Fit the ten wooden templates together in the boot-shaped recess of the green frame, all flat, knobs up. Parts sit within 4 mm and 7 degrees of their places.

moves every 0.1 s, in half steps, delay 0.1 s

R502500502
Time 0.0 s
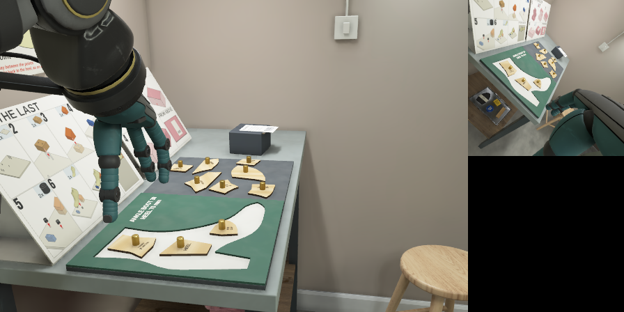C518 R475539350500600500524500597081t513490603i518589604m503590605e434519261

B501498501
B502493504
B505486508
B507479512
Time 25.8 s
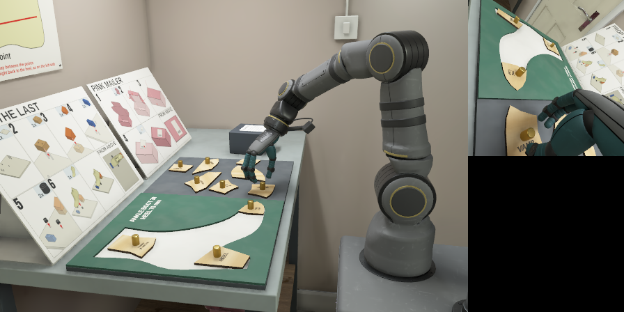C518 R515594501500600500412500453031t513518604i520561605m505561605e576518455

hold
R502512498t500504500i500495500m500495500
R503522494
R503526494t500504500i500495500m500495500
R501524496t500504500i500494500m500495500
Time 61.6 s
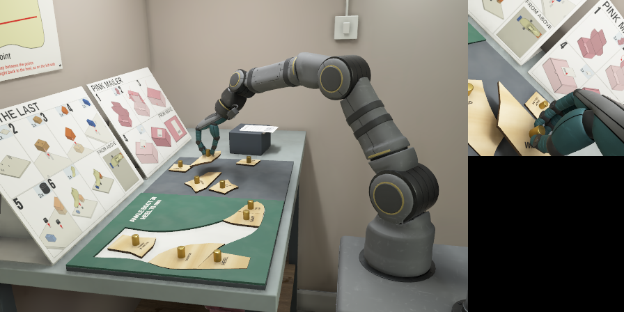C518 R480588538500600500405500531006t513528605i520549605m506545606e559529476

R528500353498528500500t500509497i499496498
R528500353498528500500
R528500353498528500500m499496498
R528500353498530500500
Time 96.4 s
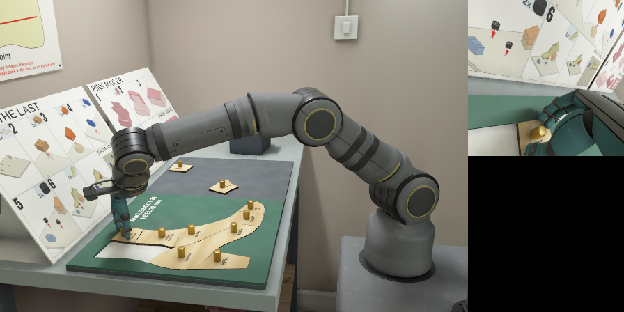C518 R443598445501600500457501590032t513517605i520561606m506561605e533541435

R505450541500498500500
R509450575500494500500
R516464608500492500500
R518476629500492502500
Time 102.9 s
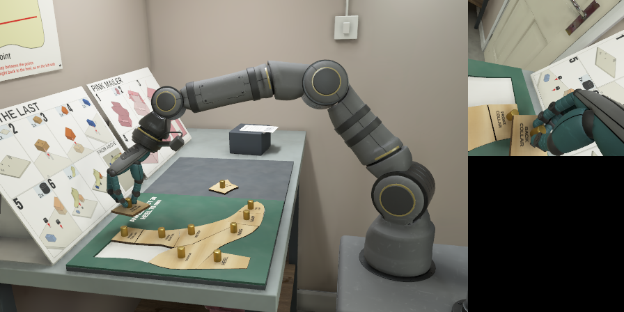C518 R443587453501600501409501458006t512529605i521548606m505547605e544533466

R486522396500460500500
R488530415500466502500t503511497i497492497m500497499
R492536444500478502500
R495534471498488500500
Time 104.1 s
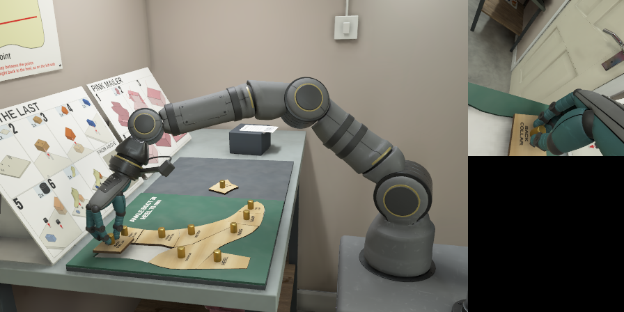C518 R440595431501600499426500433006t513529605i521548606m505547605e534541464

R500508502
R500508500
R500510500
R500508502
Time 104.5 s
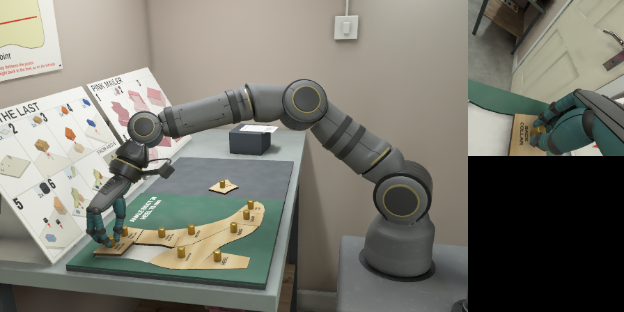C518 R440597432501600497427499432006t513529605i521548606m505547605e534542465

R498508502
R500506502
R500504500
R500502500
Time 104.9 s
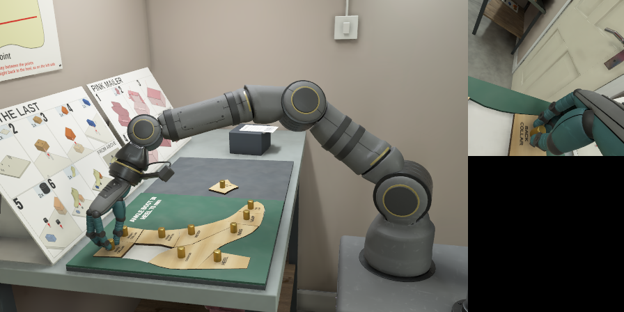C518 R439598432501600497427498432006t513529605i521548606m505547605e533543465

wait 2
Rt501506499i499496499m500499500
Rt500501500i500501500m500501500
Rt500499500
Rt500498500i500502500m500502500
Ri500502500m500502500
Rt500497500i500503500m500503500
Rt500493499i499508499m500508500
Rt500490499i499511499m500512500
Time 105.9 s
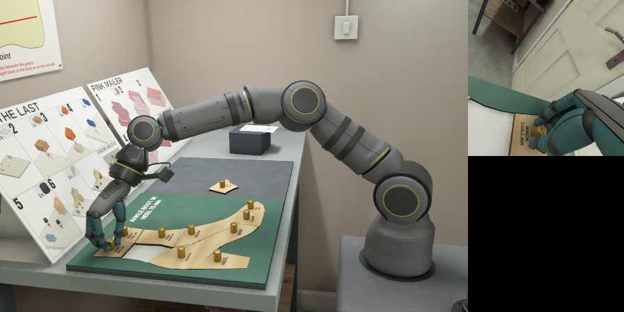C518 R439598432501600497427499432011t513527606i521551606m505550605e533543465

Rt500492499m500509500
Ri500505500
hold
hold
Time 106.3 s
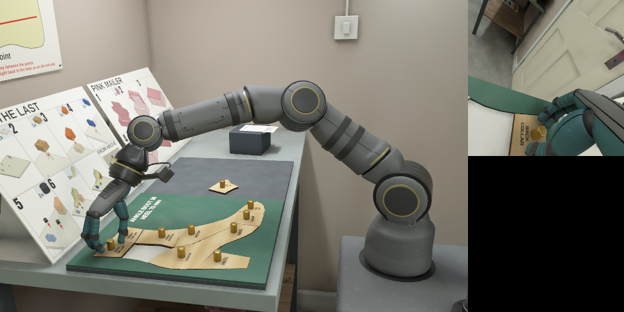C518 R439598432501600497427498432032t512517604i520562606m505561605e533543465

R502488502
R503470505
R513454520500498500500
R529448546500494500500
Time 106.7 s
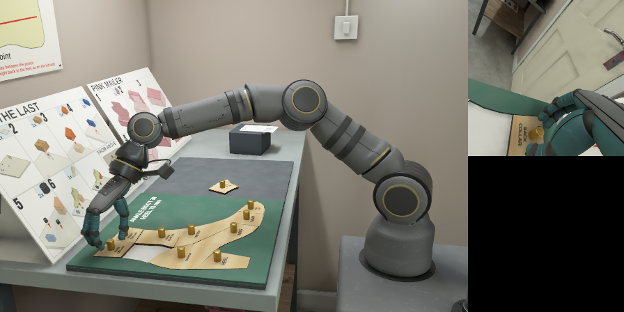C518 R440596432501600497427499432032t512517604i520562606m505561605e533543465

R550456576500492500500
R564468598502490500500
R574482610502488500500e567468556
R577492615502488500500
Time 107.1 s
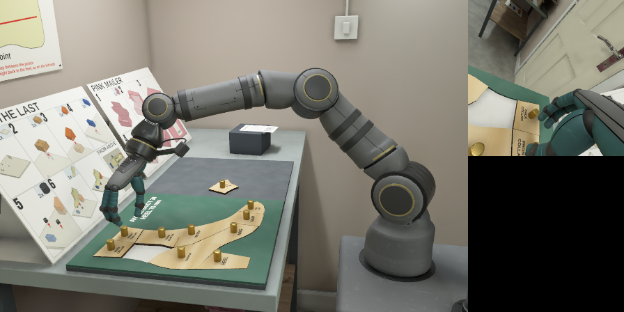C518 R447589444500600497430498429032t512517604i520562606m505561605e540538469

R579496619500488500500
R581498620500488500500
R581500620500488498500
R581500620502488498500
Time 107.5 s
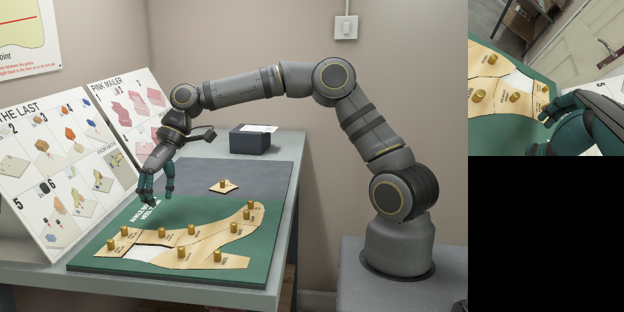C518 R460588462500600498435498424032t512517604i520562606m505561605e551533478

R579500619502486498500
R579500619502486500500
R581502620502486500500
R581502620502488500500
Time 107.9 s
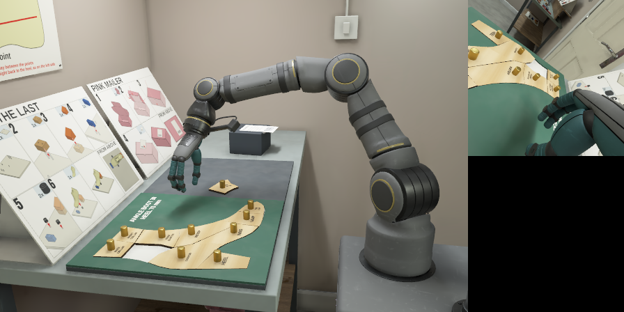C518 R474589481500600499440499420032t512517604i520562606m505561605e560532482

R576506613500488498500
R569512603500490498500
R556518585500492498500
R542526562
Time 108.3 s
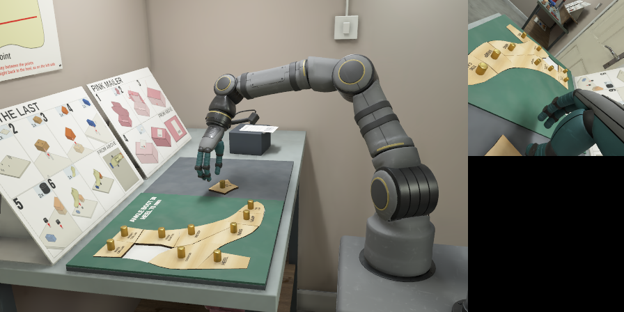C518 R485589497500600500445499417032t512517604i520562606m505561605e566533487

R526524539502496500500
hold
hold
hold
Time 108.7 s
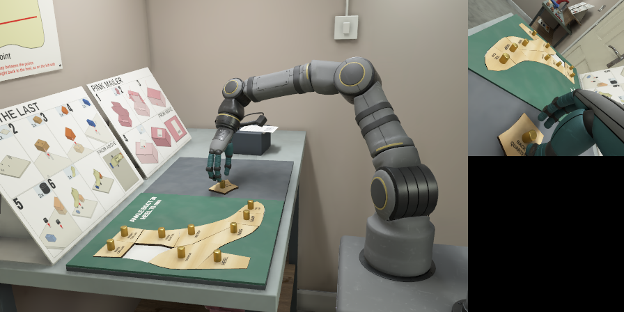C518 R490593505500600500447500415032t512517604i520562606m505561605e568535490

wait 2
R498510500t500505500i500494500m500495500
R498520500
R498526500t500505500i500494500m500495500
R500524500t500505500i500494500m500495500
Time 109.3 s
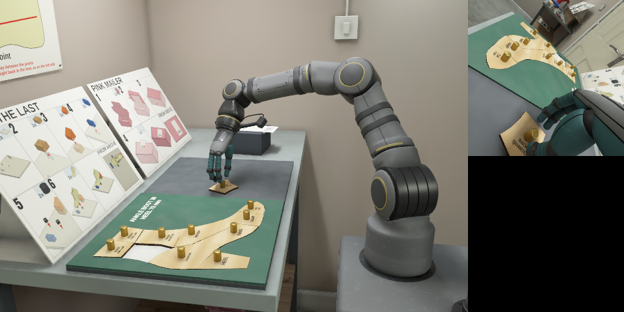C518 R490595506500600500447500415025t513520604i520558606m505558605e568535490

R500518500t500504500i500494500m500495500
Rt500504500i500493500m500495500
R500506500t500504500i500493500m500495500
Rt500504500i500493500m500495500
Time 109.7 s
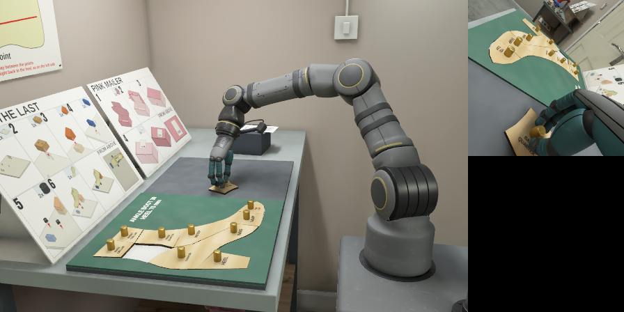C518 R490598506500600500447500415014t513525604i520551606m505552605e568536491

R500500500t500505500i500494500m500495500
Rt500499500i499499499m500494500
Rt500503499i499495498m500499499
Rt501507498i498493497m500498498
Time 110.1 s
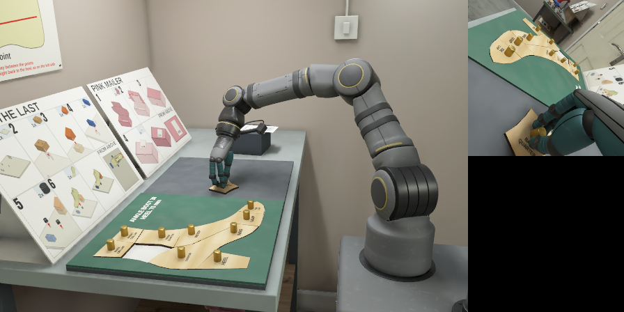C518 R490598506500600500447500415008t512527605i521547607m506548606e568536491

Rt501510497i499496498
R500498500
R500488500t502509498i500498499
R498476498
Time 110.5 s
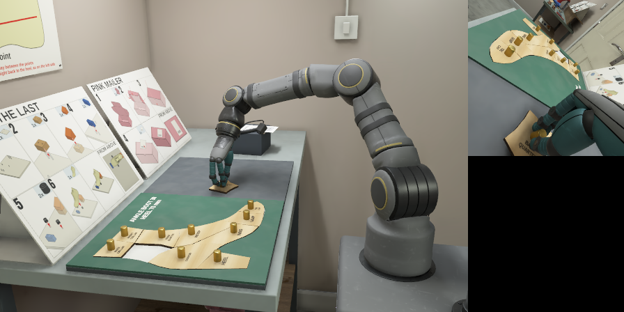C518 R490598506500600500447500415007t511526605i520543606m506547605e568536491

R494458487500504500500
R486446473500512500500
R475446445500524500500
R465458421498536500500
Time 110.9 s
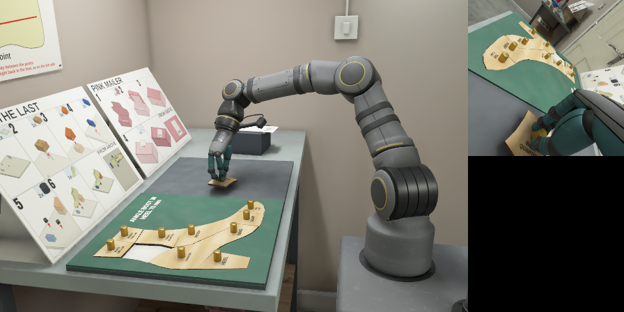C518 R490593504500600501446500416007t511526605i521543606m506547605e568534489

R458474403498542500500t504509498i499499499m499497499
R455486397498546500500
R453494396500546500500
R453498396500548500500t503510497
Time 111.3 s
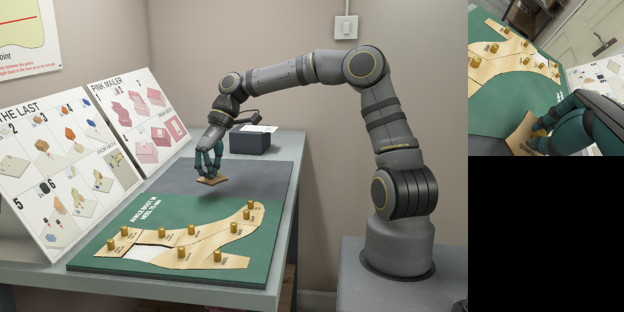C518 R483587490500600500429500430006t512526605i520543606m505547605e570527479

R453500394500546500500t502511497i499498499
R453500394500548500500
R453500396500546502500m500497498
R453498396500546502500
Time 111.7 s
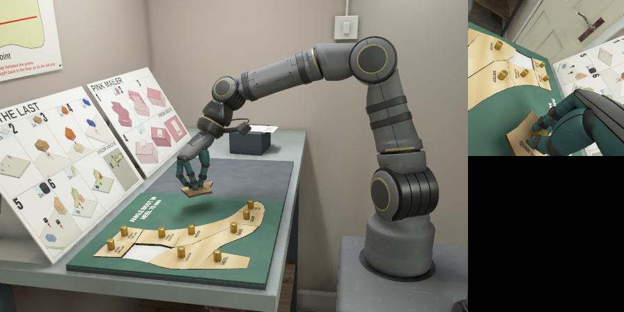C518 R475587473501600500413501451006t513527605i520543606m505547605e569522467

R453498396500546502500i500498499m500496498
R453498396500548500500
R451498394500548502500
R451498394500548502500
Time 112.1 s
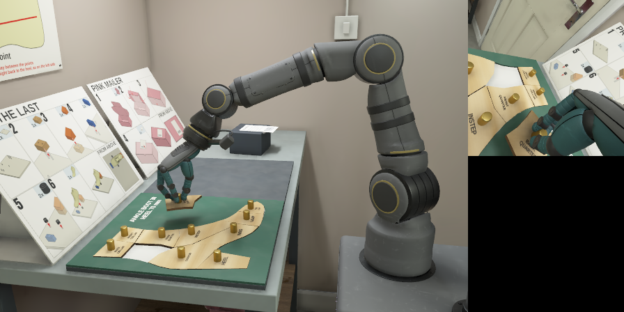C518 R468587456501600500403501475005t513527605i520543606m505547605e567520459

R451502394500546502500
R453508396500546502500
R457520407500542502500
R465530423500536502500
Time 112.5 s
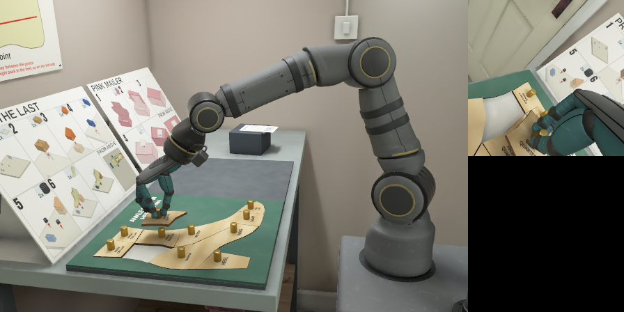C518 R460588439501600500400501501005t513527605i520543606m505547605e560522454

R478536450500524502500
R488536474
R495524491
hold
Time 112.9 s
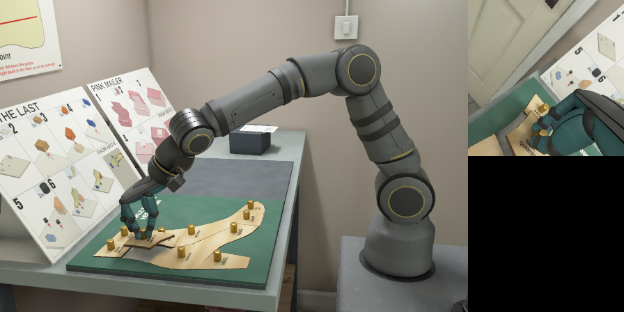C518 R455593429501600500401501517005t513527605i520543606m505547605e553525451

Rt500510497i499499499
hold
hold
R498504498502502502500
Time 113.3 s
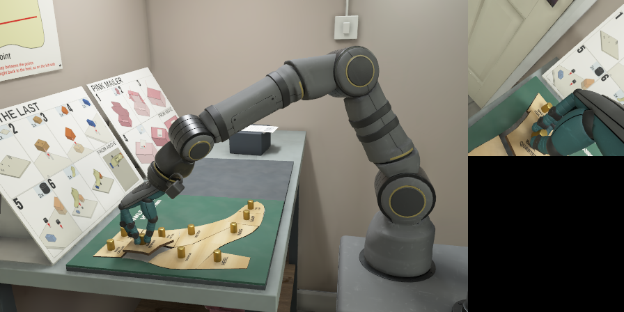C518 R455595429500600500402500517005t512527605i520543606m505547605e552525451

R496508497502504502500
R497512495
R498512500
R500510502
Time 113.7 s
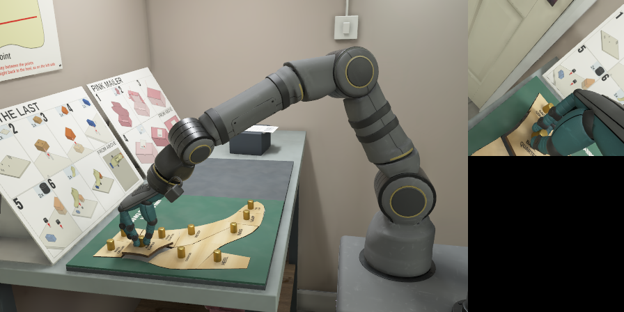C518 R454596428499600501402499519005t512527605i520543606m505547605e552525450

R500508502
R500508500
R500506500
R500506502
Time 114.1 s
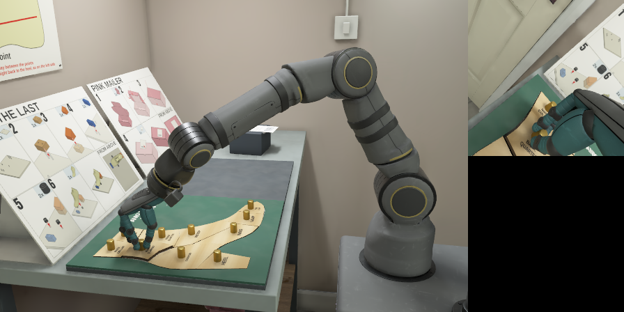C518 R454597428499600501402499519005t512527605i520543606m505547605e551525450

R500504502
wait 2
Rt501507498i500501500m500497499
Rt500503499i500500501m500499499
Rt500499500m500501500
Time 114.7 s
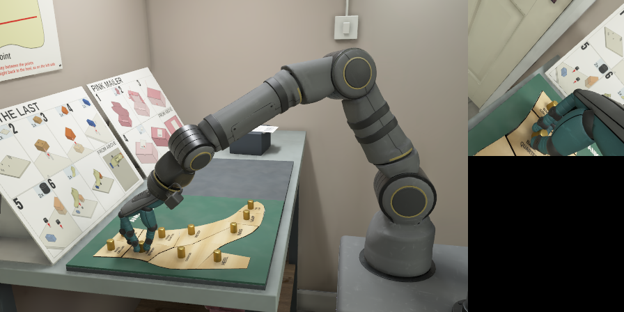C518 R454598428499600501402499519005t512527605i520543606m505547605e551526450

Rt500499500i500501500m500501500
Rt500498500i500502500m500502500
R500500502t500498500i499503501m500502500
Rt500495500i500506501m500506500
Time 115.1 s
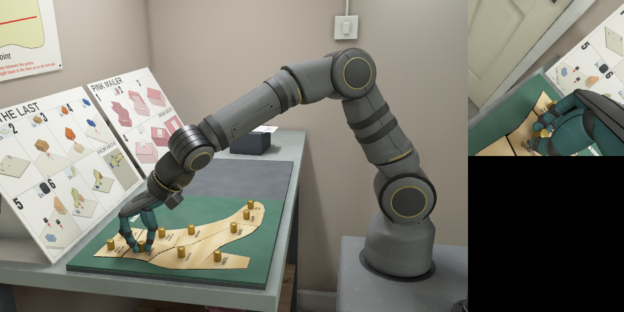C518 R454598428499600501402499519009t512525605i520545606m505549605e551526450

Rt501490500i499515500m500511500
Ri500515499m500510500
Rt501495500
Rt501500500i501505499
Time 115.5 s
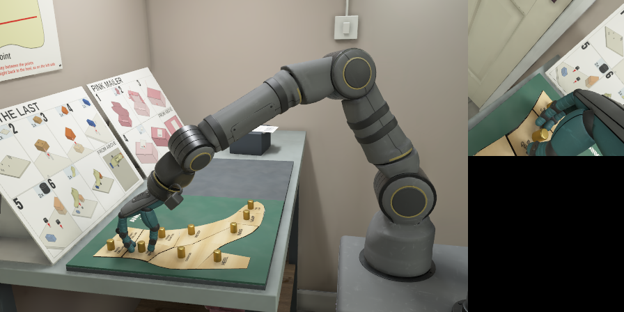C518 R454599428499600501402499519028t512517605i519557606m505559605e551526450

Rt500501500
R500496502
R500480502
R500460500
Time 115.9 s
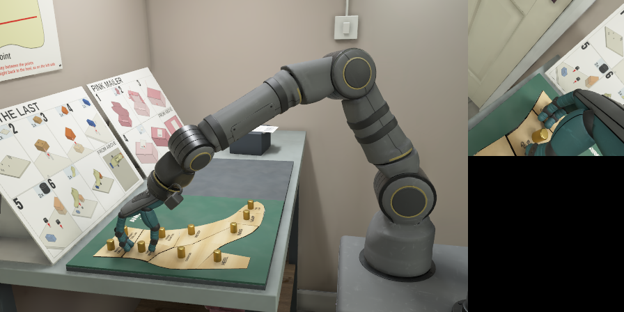C518 R454598428499600501402499519032t513517605i520562605m505561605e551526450

R502432498
R505410495
R513394486
R523388472
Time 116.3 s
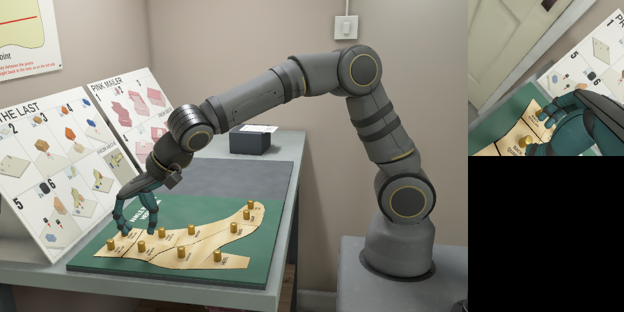C518 R454590428499600501402499519032t513517605i520562605m505561605e553524450

R539398452
R554416432
R567444418
R573470409
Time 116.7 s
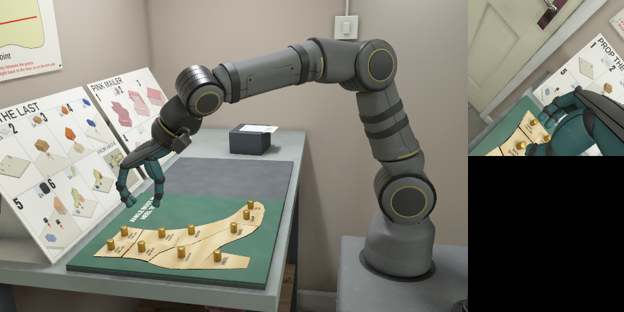C518 R461572419499600501402499519032t513517605i520562605m505561605e559522448

R570488411498500498500
R562496422
R549498440
R536500456
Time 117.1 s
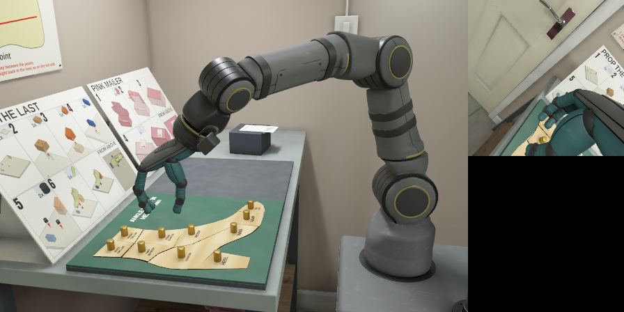C518 R472569405500600500402500519032t513517605i520562605m505561605e564520444

R521500475
hold
hold
hold
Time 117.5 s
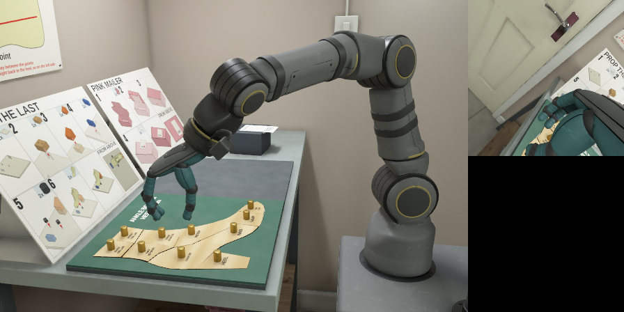C518 R475569400500600500402500519032t513517605i520562605m505561605e566520443

R500498502
hold
hold
hold
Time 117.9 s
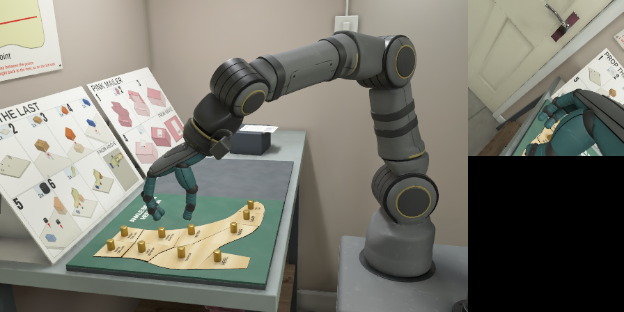C518 R475569400500600500402500519032t513517605i520562605m505561605e566520443

hold
hold
hold
hold
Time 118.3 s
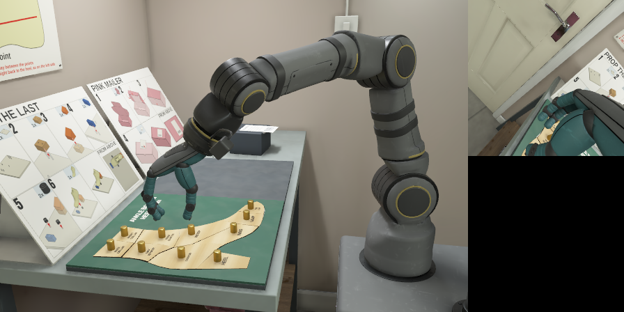C518 R475569400500600500402500519032t513517605i520562605m505561605e566520443

done
